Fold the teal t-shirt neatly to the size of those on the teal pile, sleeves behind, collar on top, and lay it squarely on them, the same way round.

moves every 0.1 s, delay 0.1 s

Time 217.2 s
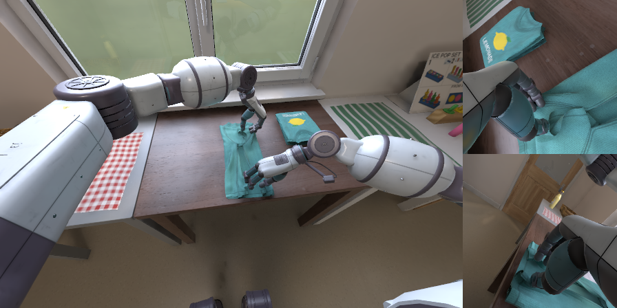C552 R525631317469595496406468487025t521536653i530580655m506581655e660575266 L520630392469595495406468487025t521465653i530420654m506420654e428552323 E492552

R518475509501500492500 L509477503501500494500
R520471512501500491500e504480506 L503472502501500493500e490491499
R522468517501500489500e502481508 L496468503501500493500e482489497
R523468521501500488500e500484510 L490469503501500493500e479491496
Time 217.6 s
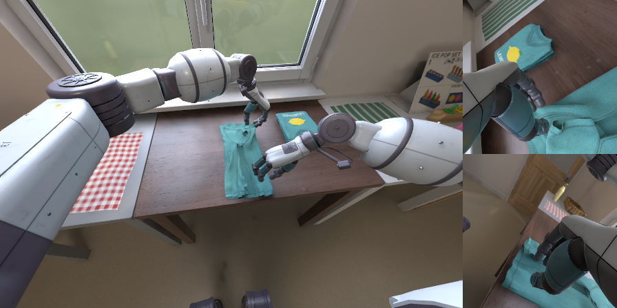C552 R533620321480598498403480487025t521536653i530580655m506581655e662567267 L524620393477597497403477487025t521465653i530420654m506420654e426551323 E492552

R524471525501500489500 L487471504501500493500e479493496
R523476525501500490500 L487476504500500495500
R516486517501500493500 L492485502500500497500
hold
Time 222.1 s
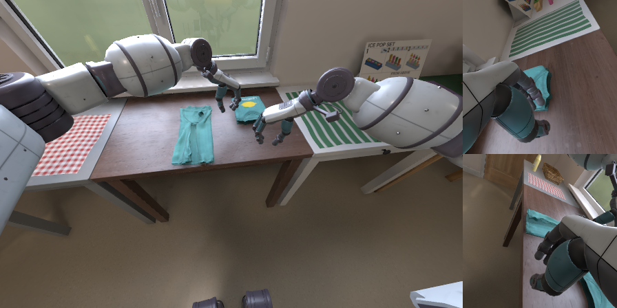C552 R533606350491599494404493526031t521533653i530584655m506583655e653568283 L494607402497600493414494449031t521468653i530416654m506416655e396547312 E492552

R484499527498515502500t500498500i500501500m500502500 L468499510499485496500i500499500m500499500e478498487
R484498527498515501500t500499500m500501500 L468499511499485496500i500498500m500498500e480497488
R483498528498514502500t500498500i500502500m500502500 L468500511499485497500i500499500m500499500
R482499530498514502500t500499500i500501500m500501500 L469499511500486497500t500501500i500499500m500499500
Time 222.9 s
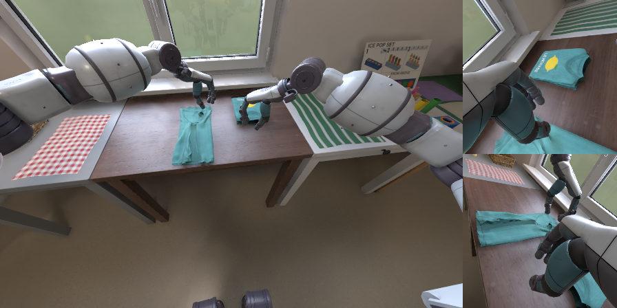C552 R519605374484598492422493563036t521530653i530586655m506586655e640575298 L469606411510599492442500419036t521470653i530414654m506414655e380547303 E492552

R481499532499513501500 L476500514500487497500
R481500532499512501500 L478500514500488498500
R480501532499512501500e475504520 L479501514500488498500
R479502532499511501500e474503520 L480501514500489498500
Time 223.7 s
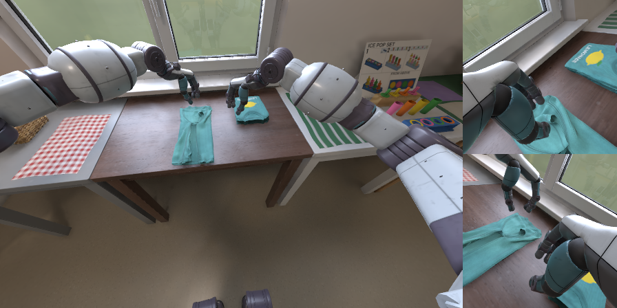C552 R502606400477597492448495585037t521530653i530587655m506587655e618579314 L451607422520598496473501404037t521470653i530413654m506413655e377546300 E492552

R478507530499510501500 L484507512500490498500
R477508529499509501500 L484509512500491498500
R477509529500509501500 L485508512500492498500
R477510528500508500500 L486508512500492498500
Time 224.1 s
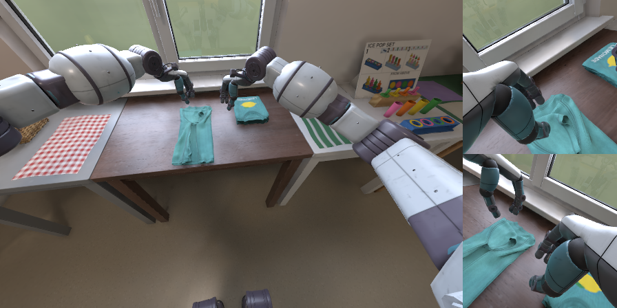C552 R492609412475596492460497592037t521530653i530587655m506587655e605581321 L444610427523597498486501401037t521470653i530413654m506413655e377547300 E492552

R478510527500508500500 L488509511500492499500
R478509526500507500500 L488509511500492499500
R479510525500507501500e470499511 L489509510500493499500
R479511525500506501500e469497511 L489510509500494499500
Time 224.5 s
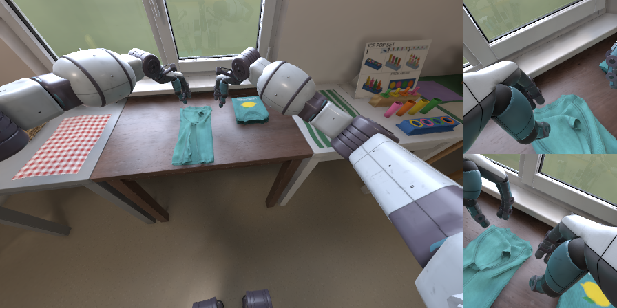C552 R483613424473596494470498596037t521530653i530587655m506587655e591582326 L439613432526597500497501400037t521470653i530413654m506413655e378549301 E492552

R480511524500506500500 L491510509500494499500
R480510523500505500500 L492510509500494499500
R481510521500505500500 L493509508500495499500e505501504
R482510520500505500500 L493508508500496499500
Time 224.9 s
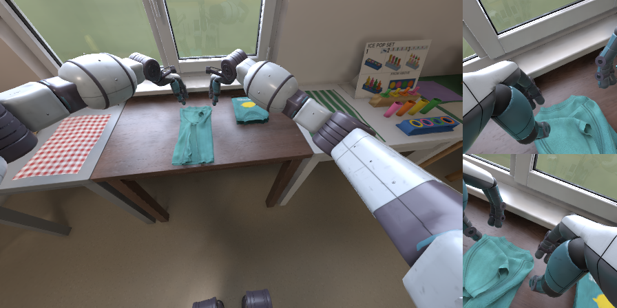C552 R475617433472596495478499598037t521530653i530587655m506587655e578581331 L435618436527596502506500400037t521470653i530413654m506413655e380551302 E492552

R483509518500504501500 L494507507500497499500
R485508517500503501500 L495508506500497499500
R487508516500503500500 L496507506500497500500
R488507514 L497506506500497500500
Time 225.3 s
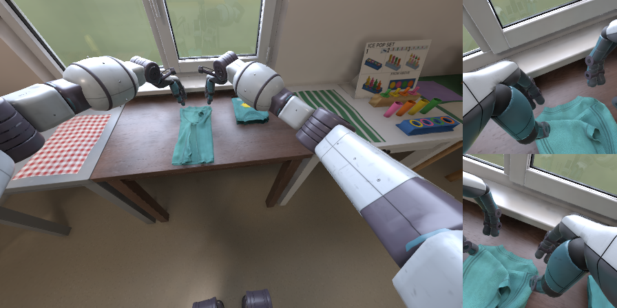C552 R467621441471596495484500599037t521530653i530587655m506587655e566580333 L432621439529596503511500401037t521470653i530413654m506413655e382553303 E492552

R492505508501502500500 L498504503
R497502503501501500500
hold
L500499500
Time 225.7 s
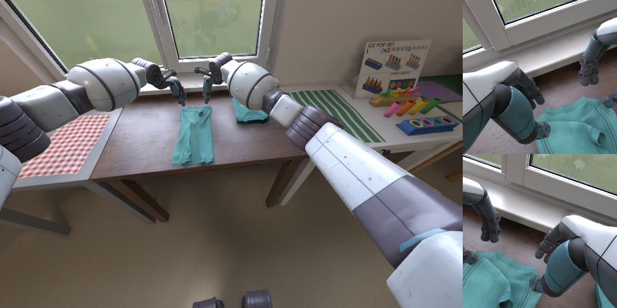C552 R464623445471596496486500599037t521530653i530587655m506587655e560579333 L431623440529596504514500401037t521470653i530413654m506413655e384553304 E492552

R501501500 L500501500
R500505499 L499505500
R500509498 L498509499
R499513496 L497512498
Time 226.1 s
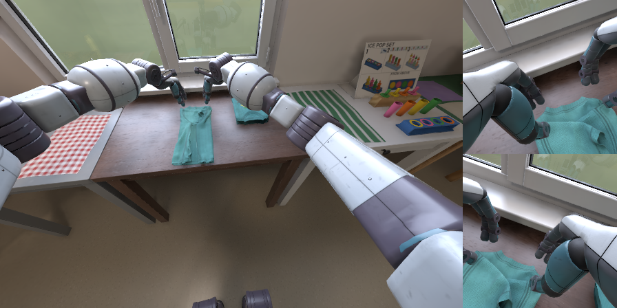C552 R464623445471596496486500599037t521530653i530587655m506587655e560579333 L431623440529596504514500401037t521470653i530413654m506413655e384554304 E492552

R500515495 L497514498
R499516495e504506497 L497515497
R499515495 L497515497
R499513495 L497514498
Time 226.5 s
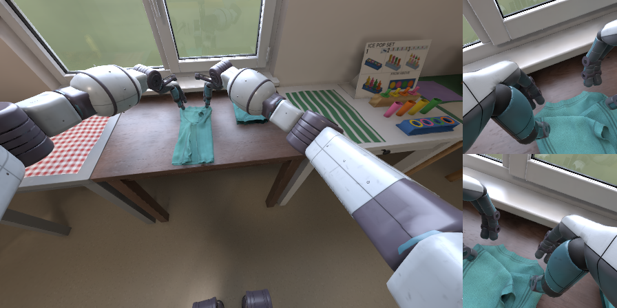C552 R464629443471596496486500599037t521530653i530587655m506587655e561582332 L430629440529596504513500401037t521470653i530413654m506413655e384557304 E492552

R499511496 L498511499
R500507498 L499506499e500500500
hold
hold
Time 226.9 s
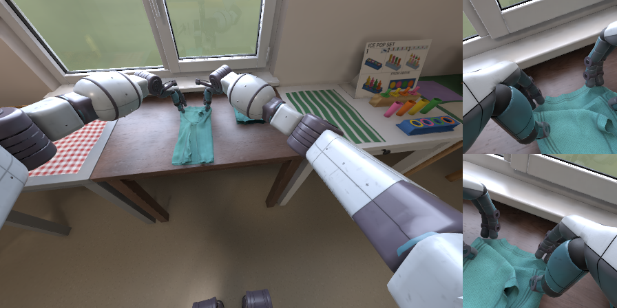C552 R464633441471596496486500599037t521530653i530587655m506587655e561584331 L429633439529596504513500401037t521470653i530413654m506413655e383559303 E492552

hold
hold
R499501500 L501501500
R499502500 L501502500
R499503500 L501504500
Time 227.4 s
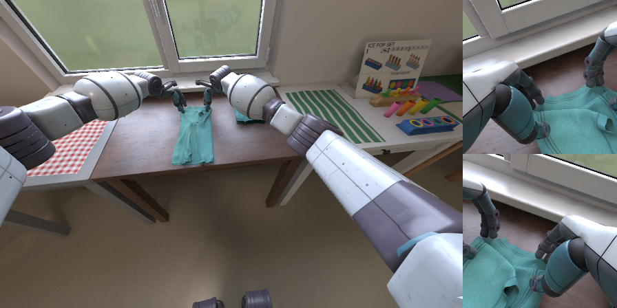C552 R464634441471596496486500599037t521530653i530587655m506587655e561584331 L429633439529596504514500401037t521470653i530413654m506413655e383558303 E492552

R499503500 L501504500
R499503500 L501503500
R499503500 L501503500
R499503500 L501503500
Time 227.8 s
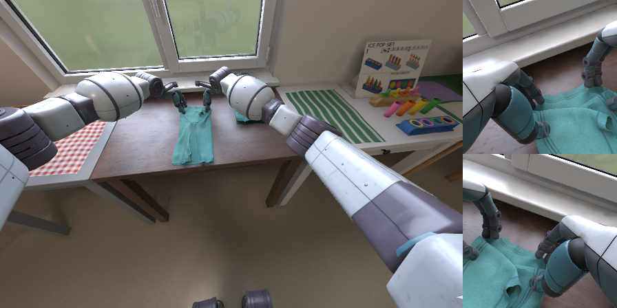C552 R463635441471596496486500599037t521530653i530587655m506587655e560585331 L430635439529596504514500401037t521470653i530413654m506413655e384559303 E492552

R499504500 L501504500
R500504500 L501504500
R500504500
R499504500 L501504500
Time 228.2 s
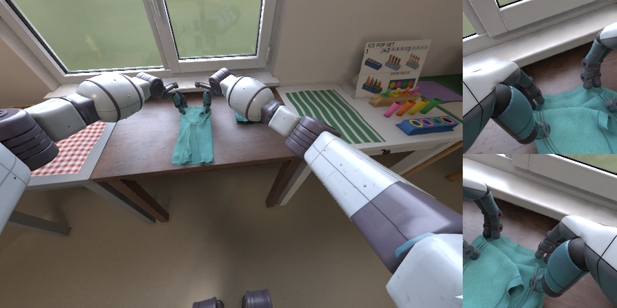C552 R463636441471596496486500599037t521530653i530587655m506587655e560585331 L430635439529596504514500401037t521470653i530413654m506414654e384560304 E492552

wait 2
Lm500499501
Rt501499500
Rm500500499 Lm500498501
L500505500t501501501
hold
Rt500499500
Rm500500501
Lm500497502
R499504501t500498500 L500504500501500500500
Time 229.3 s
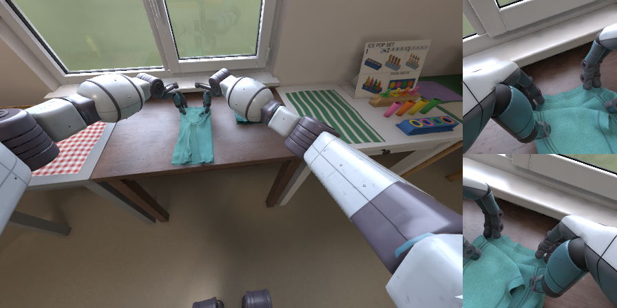C552 R463636441471596496486500599037t522530653i530587655m506587654e560585331 L430635439529596505514501401037t522471654i530413654m506414654e384560304 E492552

Rt500499500i500498500 L501505499503499500500t500498499m500498501
Rt500502500 Lt500496499i500501500m500499500
Rt501510498i500493498m500498499 L500505500t500491498i500505499m500502499
Rt501518496i500489497m500495499 Lt501486497i500509498m500505499
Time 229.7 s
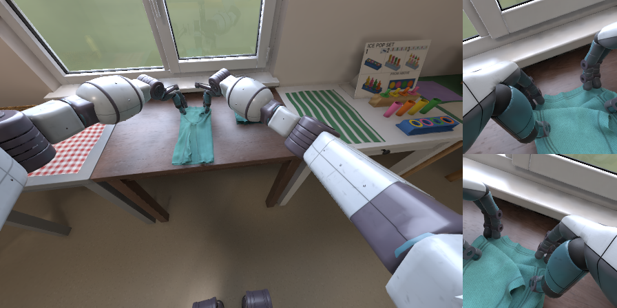C552 R462636442471596496486500599035t521530653i530585655m506586654e559585331 L430635439528596508515504401035t522469653i530414654m506413654e383560303 E492552

Rt502522494i499487496m500493498 Lt501480495i500512497m500507498
Rt502521493i499487496m500492498 Lt502477493i500514496m500508498
R500504500t501513496m500493499 L501504500t501484495m500507499
Rt500505500i500496500 L501504500t500493498i500505499
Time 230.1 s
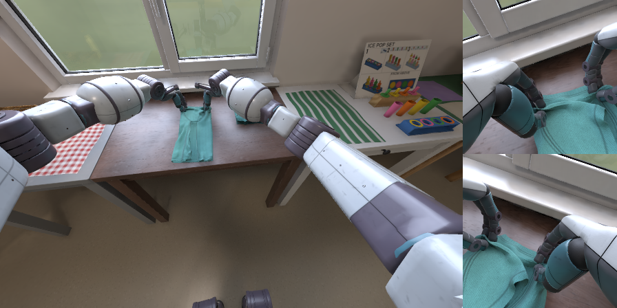C552 R462637441471596496486500599003t524551647i529571651m506579652e559585331 L430636439528596508514504401003t523447648i530428651m506421652e383560303 E492552

Rt499500501i500498501m500498501 Lt500500501i500501501m500502501
R500504500t499497502i500499501 Lt499504502i500499501
Rt499495502i500500501m500500501 L500505500t499506503i500498502m500500502
Rt499494502i500502501 Lt499507503
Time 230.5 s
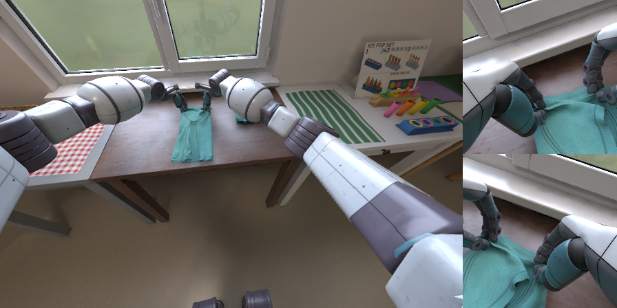C552 R462637442471596497486499599003t523550649i529571652m506576652e559585331 L430636439528596508514504401004t523449649i530427652m506424652e383560303 E492552

Rt499494502m500500501 Li500498501
Rt499494502i501503501m500501502 Lt499505501i500498500m500498501
R499505500t499493502i501504501m500502502 Lt499506501i500497500m500497501
Rt499492502i500506501m500503502 Lt499508502i500496501m500496502
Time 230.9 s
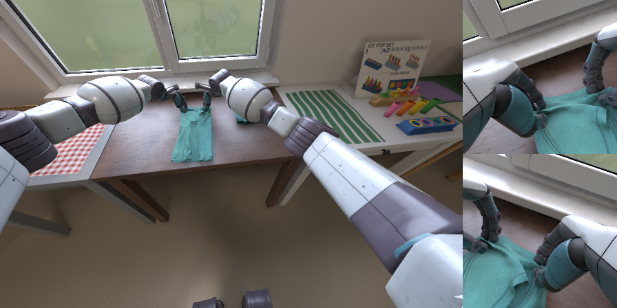C552 R462637442471596497486499599010t522544651i530574654m506576653e559585331 L430636439528596508514504401011t522455652i530424653m506424653e383560303 E492552

Rt499495502i500502501m500502502 Lt499505501m500497502
Ri500502500m500503501 Lt500502501
R500505500t499502500i500498500m500501501 Lt500495499i500503499m500499501
Rt500506498i500495498m500499500 Lt501490497i500506498m500501500
Rt500508498i500493499 Lt501487497i500508498m500502500
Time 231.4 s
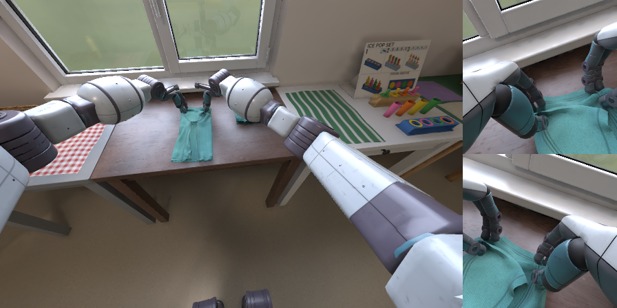C552 R462637442471596497486499599015t522542653i530578654m506576653e559585331 L430636439528596508515504401016t522458653i530422654m506424653e383560303 E492552

Rt501515495i500490497m500496499 Lt502482494i499511497m500504499
Rt502522492i499486495m500493498 Lt502481493i499512496m500506499
Rt502519492i499487495m500492498 Lt502483493i499512496m500506499
Rt501518493 Lm500505499
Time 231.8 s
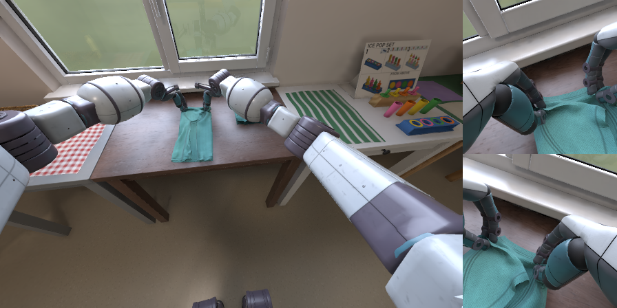C552 R462637442471596497486499599000t523551650i530570652m506574652e559585331 L430636439528596508514504401000t523447650i529428653m506427652e383560303 E492552

R500505500i500487495m500495498 Lt502483493i500514495m500504499
Rt502518492 L500505499t502482492m500504499
Rt502519493i500485495m500495499 Li500515495m500504499
Rt502519492 L500506500
Lt502482492m500504499
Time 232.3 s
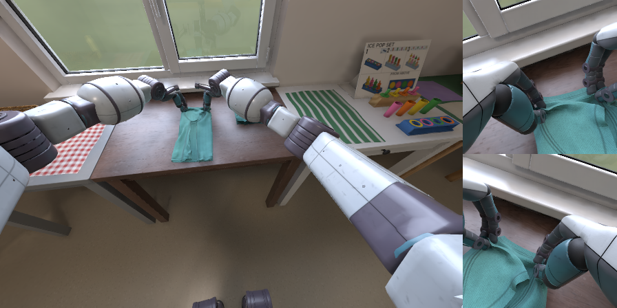C552 R462637442471596497486499599000t523552650i530570653m506570652e559586331 L430636439528596508514504401000t523447650i529428653m506430651e383560303 E492552

Rt502520492i500484494m500494498 Lt502481492
Li500515494
Lm500504499
Rt501521491i498483493 Li500516494
Rm501494498 L500505499
R500501500 L500502499t502480492
R500497499 L499498499
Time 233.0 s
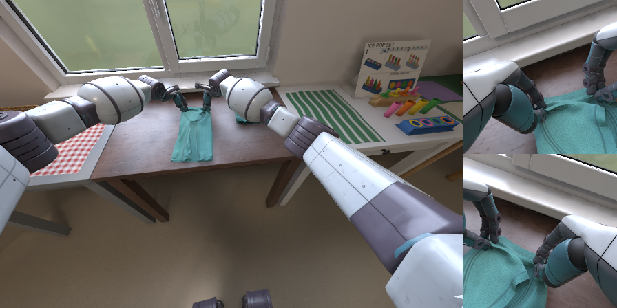C552 R462637442471596497486499599000t523553651i529571654m506568652e559586331 L430636439528596508514504401000t523447650i530428653m506431651e383561303 E492552

R501492499500500500500 L499493499m500504499
R501488498501500500500t502520492i500483494m500495498 L500489498t501485493i499514495m500503499
R501485497t501513495i501487496m500498499 L500486497t500491497i499510497m500501500
R500485496501500500500t500507498i501492498m500500501 L499486496t500495498i499507498m500499501
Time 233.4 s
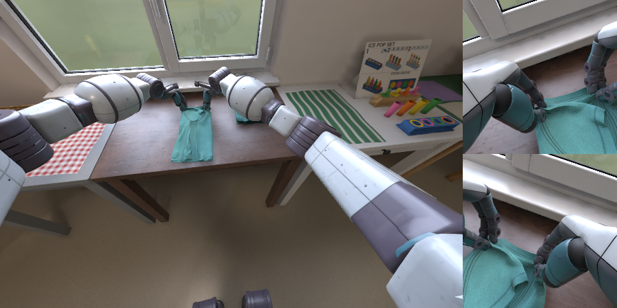C552 R463634441471596497486499599000t522552651i529570654m506568652e561585331 L430634438528596507514503401000t523446651i530428654m506432652e382559302 E492552

R500484496 L499485496
R500485495501500500500m500499500 L499485496500501500500i500507498
R501484495502500500500i499492497 L500484495m500501500
R501484494 L501484493e491489495
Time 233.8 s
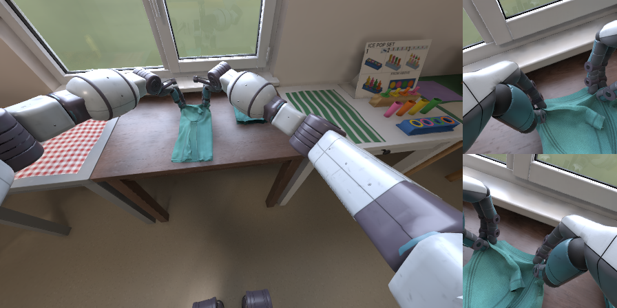C552 R463627439471596498486497599000t523552652i530570654m506569654e563584331 L430628437528596507514504401000t522447651i530428654m506430653e379556300 E492552

R501482492502500501500 L500483492501500500500e489488493
R501482489502500501500 L500482490502500500500t500493498
R501482487502500501500 L501482488503500500500
R501483487503500500500e515498499 L501483487503500500500
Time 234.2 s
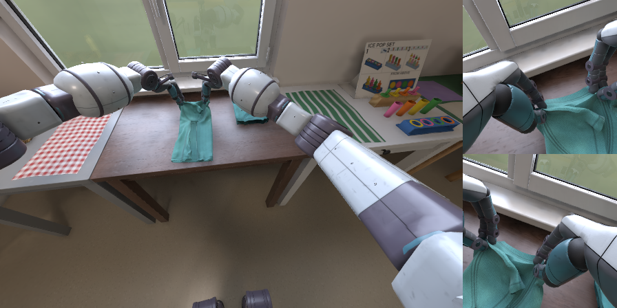C552 R463620436470595502487494599000t522552652i529570654m506569654e568584331 L430621434528596509514505401000t523447651i530429654m506431653e375552298 E492552

R501483486503500500500 L501483486504500500500i499507498
R501483485503500500500 L502483485504500500500
R501484484503499501500 L502483484504500500500
R501484483504499501500 L501483483503500500500i500508497e484492485
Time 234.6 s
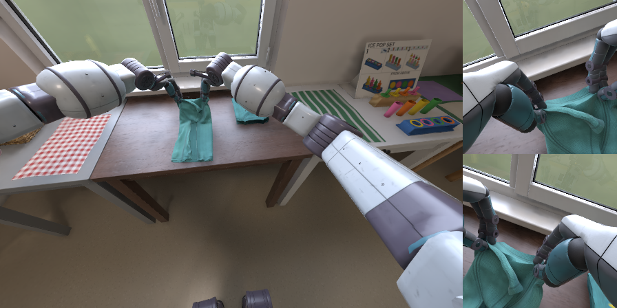C552 R464613431470595506487490599000t522552652i529570654m506569654e574583330 L431614428528595514514511402000t522447651i530429654m506431653e368550292 E492552

R502485482504500500500 L501484482504500501500t501491497m500502499e485492486
R501484480504500500500 L502484481504501501500t500492497
R502485479504500501500 L502485479504501500500
R502487477504500501500t501509497i500491497m500497499 L501486478504500500500m500501500
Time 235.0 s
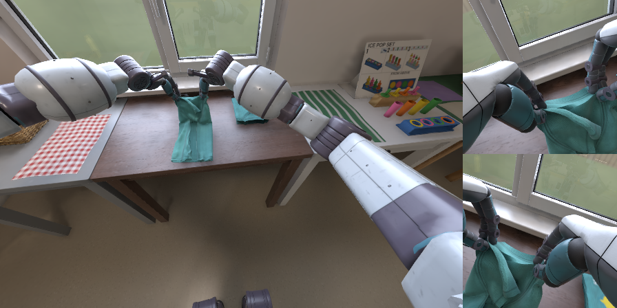C552 R464606423469594512487483598000t522552652i529570654m506569654e580584328 L432606421527594520514517402000t522447651i530429654m506431653e362547286 E492552

R502488477505500501500t501512496i500489496e515503495 L502488477505500501500
R502490477505500500500t501515494i500487495m501496498e515502495 L502491477505500501500
R502495476504500500500t501518493i499485494m501495497 L502495476505500500500
R501498475504499500500t501513495i499488495m500496498 L502497476505500500500t501490497i499509497m500502499e487503481
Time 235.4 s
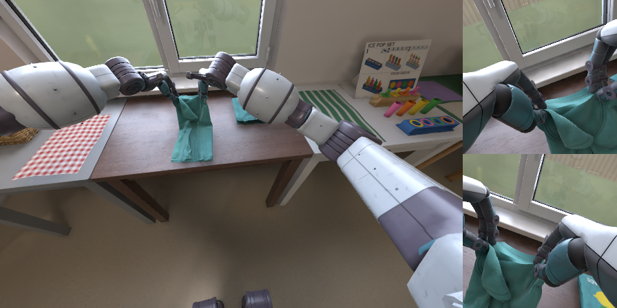C552 R465601414468593519487476596000t523552652i530570654m506568653e586586326 L432601412526593527513524404000t522447651i530429654m506431653e355548278 E492552

R501500475505499501500t501512496i500489496m500497499 L502499475505500500500t501491497i499508497
R502499474505500501500t500508497i500491497m500499499 L503500474504501501500
R503501473504500501500t501509497 L502501473504500501500i500509497
R502500474504500500500t500509497m500498499e512508492 L502500474505500500500t501491497
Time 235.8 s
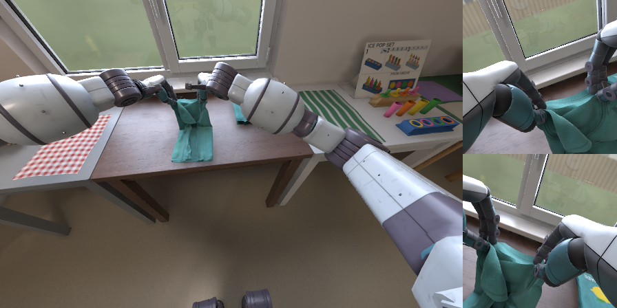C552 R466600404467591525487469594000t523552652i530570654m506568653e591591322 L433601402525591533513531406000t522447651i529428654m506431653e350550270 E492552

R501502474505500500500t501512496i500488496m500497499e511508492 L502501474505500500500
R501501474505500500500e510508491 L502502475504500501500t501488496i500511496m501503499
R502504474504500501500t500510496i500490496e510511489 L502504475504500501500
R503508474504500501500t500509497i499491497e509512488 L502508475505501500500t500492497i499509497m500502499
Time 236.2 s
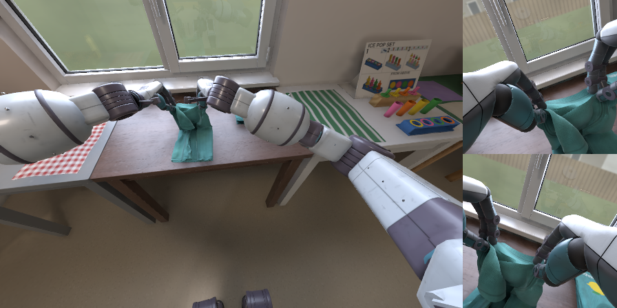C552 R467600394466589532488462592000t523552652i530570655m506568653e596594318 L434600391524589540513538408000t522447652i530428654m506432653e346553261 E492552

R502513475504500500500t500511496i499489496e509514487 L503513475505501500500t500491497
R501514476505500500500t500512496e508514487 L502514476505500500500t501488495i499512496m500503498
R501517477504500500500t500509497i500491497 L502516477504500501500t501492497i500509497m500502499
R502517478504500501500t500510496 L501517478504500501500t501491497i500510497e495509484
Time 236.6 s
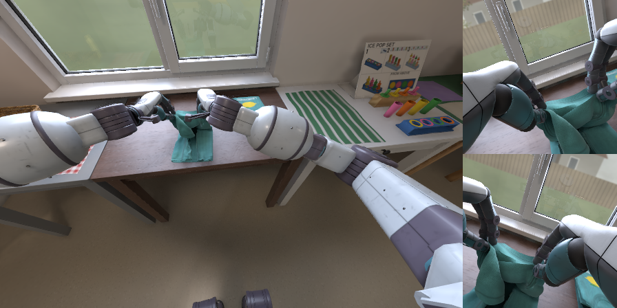C552 R468604384465586538488456589000t522552652i530570655m506568653e599600313 L435604381524586546513544411000t522446652i530428654m506432653e343558253 E492552

R502515480504500501500t500509497 L502515481504500500500
R501515482504500500500 L502515482503500500500t501492497i499509497
R501515484503500500500 L501515484503500500500
R501515485503500500500 L501515485503500501500
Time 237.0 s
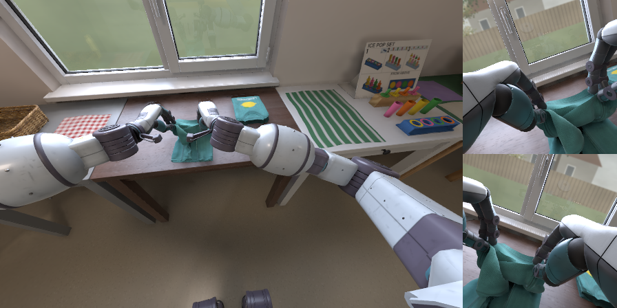C552 R468610375465583543489451586000t523552652i531570655m506567653e602606307 L436611373523583550512549414000t522447652i530429655m506432653e341562247 E492552

R501515487503500500500e506509489 L501515487503500501500i500509497
R501515487503500500500e505508490 L502515488503500500500
R501514488e505508490 L501515488503500500500
R501515489502500501500e504510489 L501515488
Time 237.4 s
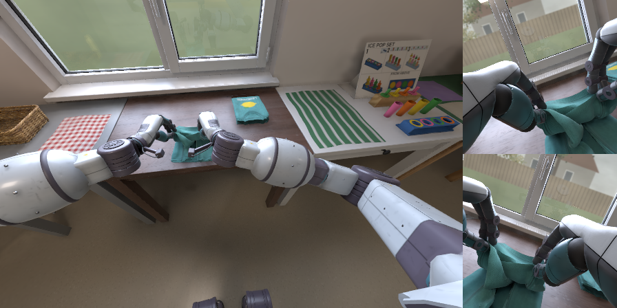C552 R469616370464581546489447584000t523552652i531570655m506567653e604610303 L436616368522581554512553416000t522447652i530429655m506432653e340566243 E492552

R501513490502500501500 L501513490502500500500
R501513490502500500500 L501513491502500500500
R500512491502500500500 L501512491502500501500
R500512491502500500500 L501511491502500500500
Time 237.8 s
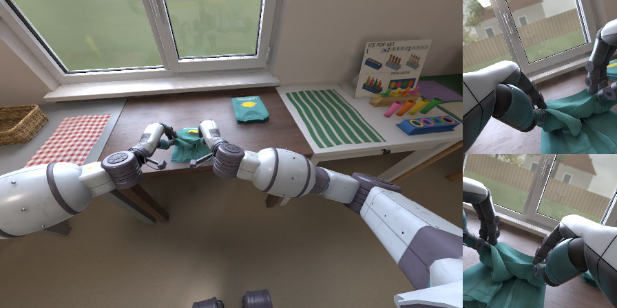C552 R469621365464580548489445583000t523552652i531570655m506567653e605613298 L437622363522579557512555418000t522447652i530429655m506432653e340569239 E492552

R501511491 L501511492
R501510493501500500500 L500510493501500500500e500502496
R501510494501500500500 L500510493501500501500e500502497
R501510494501500500500 L500509494e500503497
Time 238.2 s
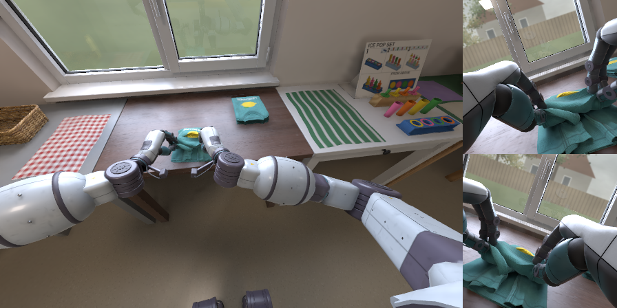C552 R469626362464579550489443581000t523552652i531570655m506567653e606617294 L437626360522578558512557419000t522447652i530429655m506432653e340572237 E492552

R500509494501500500500 L501510494501500500500e500505497
R500507495 L501507495
R500505497 L500506496
L500502499
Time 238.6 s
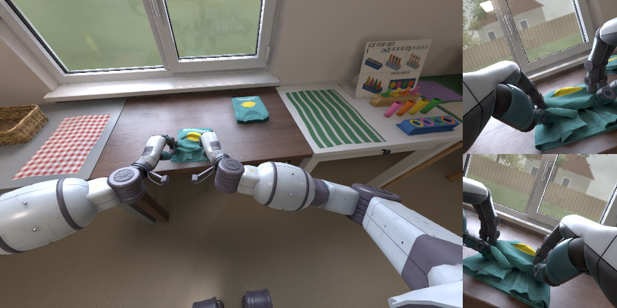C552 R469629359464578551489442581000t523552652i531570655m506567653e607618292 L437630358521578559511558420000t522447652i530429655m506432653e341573236 E492552

R500501500
hold
hold
hold
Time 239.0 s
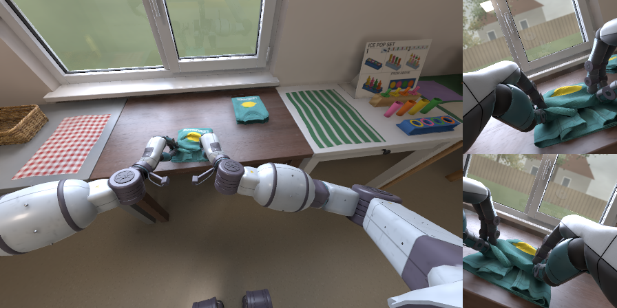C552 R470630359464578551489442581000t523552652i531570655m506567653e607619292 L437630357521578559511558420000t522447652i530429655m506432653e341573236 E492552

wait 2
R501501497501500500500 L500501498
R502503495e504499497 L500502496
R502504494 L501503494501500500500
R501503495i499491497 L501503494
R501501495499500500500t500504498i499494498m501500500 L501501495499500500500t500496498i500506498m501500500
